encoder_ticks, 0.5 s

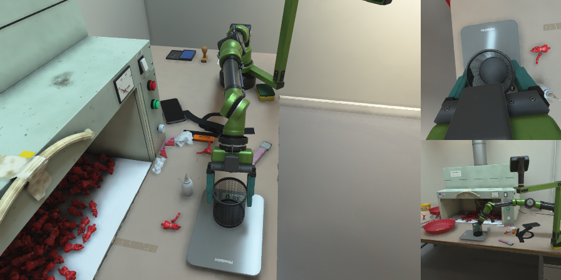R joints -43 73 30 27 -49 59 -7, 467 561 86, 34 41 -84, 77 -64 0, 83. Camera 714 863 615, -41 -63 -66, -83 55 -1
1554,2879,2387,2360,1491,2723,1963,83

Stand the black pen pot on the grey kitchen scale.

1554,2878,2387,2360,1491,2723,1964,94
